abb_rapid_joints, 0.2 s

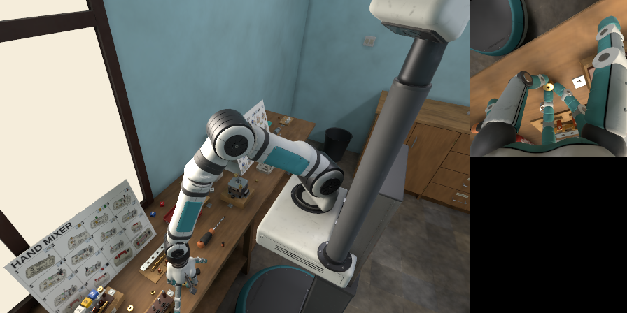R joints -49 50 110 0 20 38, 370 356 17, 0 0 -100, 98 18 0, 15, tips 0 -15 146, 102 -33 138, 9 12 147, -10 13 147, -103 -33 137. Torso joints 742. Base. Camera -21 662 958, 41 -69 -60, -85 -52 2
MoveAbsJ [-48.9,49.8,110.3,0.0,19.7,38.4], vmax, fine, tool0;
g_MoveTo 14.7;
Set_thumb [0.0,-14.6,146.5];
Set_index [102.3,-33.3,137.7];
Set_middle [9.0,12.5,146.9];
Set_ring [-9.8,12.7,146.7];
Set_little [-103.4,-33.4,137.1];
Set_torso [741.5];
Set_base [0.0,0.0,0.0];

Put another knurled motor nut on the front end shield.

MoveAbsJ [-48.9,49.4,110.5,0.0,19.9,38.4], vmax, fine, tool0;
g_MoveTo 0.5;
Set_thumb [0.0,-9.9,144.0];
Set_index [98.3,-32.3,139.8];
Set_middle [6.5,8.9,144.8];
Set_ring [-6.5,9.3,144.5];
Set_little [-99.4,-32.4,140.0];
Set_base [0.0,0.2,0.0];
